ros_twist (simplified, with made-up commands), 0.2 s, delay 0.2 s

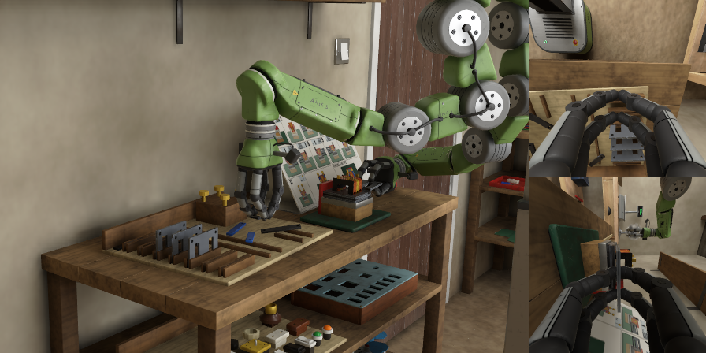R 410 -77 83, 0 100 -5, -1 5 100, 0, tips 19 -5 145, 18 8 145, -18 8 146, -18 -6 146. L 332 496 136, -1 0 -100, 0 100 0, 0, tips 18 7 146, 18 -6 146, -18 -7 146, -18 6 146. Base. Camera -532 1642 536, 58 -78 -22, -80 -60 2

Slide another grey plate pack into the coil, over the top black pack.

right_twist: {linear: {x: 0.001, y: 0.025, z: 0.002}, angular: {x: 0.00, y: 0.00, z: 0.00}}
right_gripper: {position: 0.000}
right_thumb: {thumb_x: 0.000, thumb_y: 0.000, thumb_z: 0.000}
right_index: {index_x: 0.000, index_y: 0.000, index_z: 0.000}
right_middle: {middle_x: 0.000, middle_y: 0.000, middle_z: 0.000}
right_ring: {ring_x: 0.000, ring_y: 0.000, ring_z: 0.000}
left_twist: {linear: {x: 0.000, y: 0.000, z: 0.000}, angular: {x: 0.00, y: 0.00, z: 0.00}}
left_gripper: {position: 0.000}
left_thumb: {thumb_x: 0.000, thumb_y: 0.000, thumb_z: 0.000}
left_index: {index_x: 0.000, index_y: 0.000, index_z: 0.000}
left_middle: {middle_x: 0.000, middle_y: 0.000, middle_z: 0.000}
left_ring: {ring_x: 0.000, ring_y: 0.000, ring_z: 0.000}
cmd_vel: {linear: {x: 0.000, y: 0.000}, angular: {z: 0.00}}
